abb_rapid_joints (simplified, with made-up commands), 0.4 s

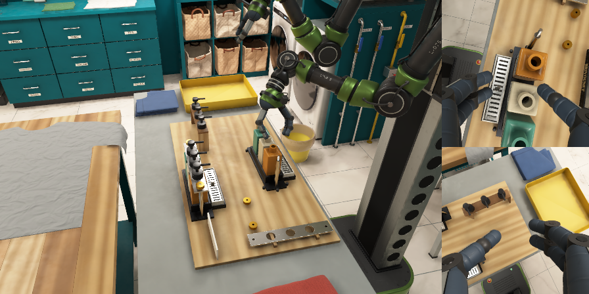R joints 16 11 136 36 -113 107, 515 -305 406, 43 -25 -87, -35 -93 9, 36, tips 0 -27 146, 12 25 146, -12 25 146. L joints -45 11 90 -47 -89 -142, 469 8 170, -2 45 -89, 99 12 3, 57, tips 0 37 145, 12 -37 146, -12 -37 146. Torso joints 838. Base. Camera 856 943 835, -16 -79 -59, -98 21 -1
T_ROB_R: MoveAbsJ [16.4,11.1,136.5,36.5,-112.8,107.3], v10, fine, tool0;
T_ROB_R: g_MoveTo 35.7;
T_ROB_R: Set_thumb [0.0,-27.4,145.6];
T_ROB_R: Set_index [11.5,25.4,146.3];
T_ROB_R: Set_middle [-11.5,25.5,146.3];
T_ROB_L: MoveAbsJ [-44.9,11.1,90.0,-47.3,-88.9,-142.3], v10, fine, tool0;
T_ROB_L: g_MoveTo 57.1;
T_ROB_L: Set_thumb [0.0,37.3,144.9];
T_ROB_L: Set_index [11.5,-36.9,146.4];
T_ROB_L: Set_middle [-11.5,-37.0,146.4];
Set_torso [837.9];
Set_base [0.0,0.0,0.0];

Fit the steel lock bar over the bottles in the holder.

T_ROB_R: MoveAbsJ [16.5,11.1,136.3,36.5,-112.7,107.3], v10, fine, tool0;
T_ROB_R: g_MoveTo 36.1;
T_ROB_R: Set_thumb [0.0,-28.0,145.5];
T_ROB_R: Set_index [11.5,25.7,146.4];
T_ROB_R: Set_middle [-11.5,25.8,146.4];
T_ROB_L: MoveAbsJ [-38.2,3.4,103.5,-49.6,-95.7,-132.9], v200, fine, tool0;
T_ROB_L: g_MoveTo 57.5;
T_ROB_L: Set_thumb [0.0,37.9,144.9];
T_ROB_L: Set_index [11.5,-37.3,146.4];
T_ROB_L: Set_middle [-11.5,-37.4,146.4];
Set_base [-0.1,0.2,0.0];
